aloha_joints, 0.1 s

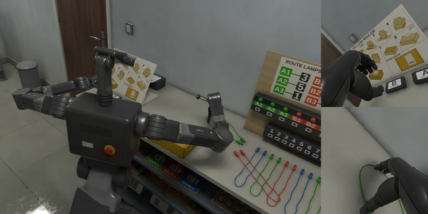R joints 53 63 -41 87 54 -66 29, 565 -458 896, 1 0 -100, 98 -21 1, 96, tips 15 -12 123, 21 101 126, 4 107 125, -13 107 122, -28 104 102. L joints 51 69 -50 129 22 -49 61, 518 241 1001, 56 -12 -82, -81 17 -57, 42, tips 15 -19 124, 21 -75 125, 4 -75 125, -12 -76 122, -28 -78 109. Torso joints 263. Base. Camera -813 -418 1805, 82 18 -54, 25 -97 7
[0.893, 1.212, -0.866, 2.245, 0.386, -0.852, 1.062, 0.44, 0.015, -0.019, 0.124, 0.021, -0.075, 0.125, 0.004, -0.075, 0.125, -0.012, -0.076, 0.122, -0.028, -0.078, 0.109, 0.925, 1.093, -0.722, 1.513, 0.943, -1.150, 0.509, 1.00, 0.015, -0.012, 0.123, 0.021, 0.101, 0.126, 0.004, 0.107, 0.125, -0.013, 0.107, 0.122, -0.028, 0.104, 0.102, 0.263, 0.000, 0.000, 0.000]

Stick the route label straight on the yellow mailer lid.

[0.892, 1.212, -0.866, 2.245, 0.386, -0.852, 1.062, 0.44, 0.015, -0.018, 0.124, 0.021, -0.076, 0.125, 0.004, -0.075, 0.125, -0.012, -0.077, 0.122, -0.027, -0.077, 0.109, 0.889, 1.078, -0.729, 1.477, 0.925, -1.094, 0.502, 1.00, 0.015, -0.012, 0.123, 0.021, 0.105, 0.124, 0.004, 0.106, 0.126, -0.013, 0.107, 0.122, -0.028, 0.104, 0.103, 0.263, 0.000, 0.000, 0.000]
